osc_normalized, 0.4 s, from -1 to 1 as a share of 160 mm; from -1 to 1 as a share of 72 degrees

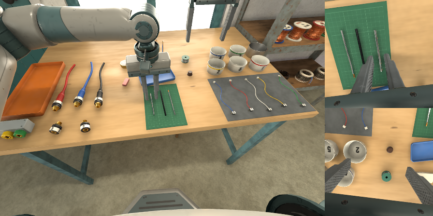R 691 -212 168, 0 0 -100, 0 100 0, 128. L 507 13 42, 0 0 -100, -10 99 0, 24. Camera 131 -6 452, 61 -4 -79, -6 -100 0

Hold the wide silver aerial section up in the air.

[0.000, 0.000, 0.000, 0.000, 0.000, 0.000, -1.00, -0.005, 0.006, -0.140, 0.004, 0.001, 0.000, 0.62]
